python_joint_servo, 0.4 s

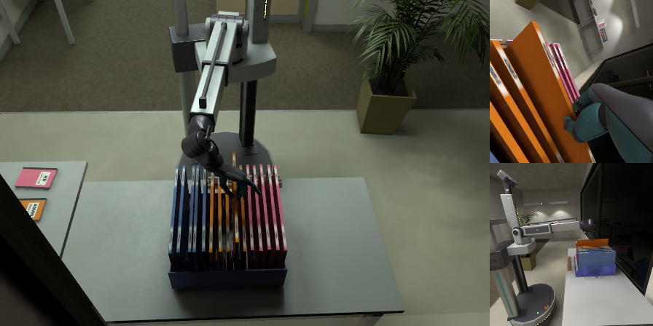R joints 19 94 257 -141 86 61, 811 -146 319, 41 -6 -91, -1 100 -7, 3, tips 19 46 119, 22 66 123, 3 63 123, -17 129 105, -27 76 107. Torso joints 713. Base. Camera 1538 -321 1359, -62 18 -76, 24 97 3
arm.servo_j([0.339, 1.641, 0.257, -2.459, 1.502, 1.071])
arm.gripper.move(0.003)
arm.move_thumb(0.019, 0.046, 0.119)
arm.move_index(0.022, 0.066, 0.123)
arm.move_middle(0.003, 0.063, 0.123)
arm.move_ring(-0.017, 0.129, 0.105)
arm.move_little(-0.027, 0.076, 0.107)
torso.move(0.713)
base.move(0.000, 0.000, 0.000)

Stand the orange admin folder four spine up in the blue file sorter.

arm.servo_j([0.340, 1.575, 0.249, -2.454, 1.451, 1.027])
arm.gripper.move(0.000)
arm.move_thumb(0.023, 0.075, 0.098)
arm.move_index(0.021, 0.048, 0.119)
arm.move_middle(0.004, 0.051, 0.119)
arm.move_little(-0.027, 0.076, 0.108)
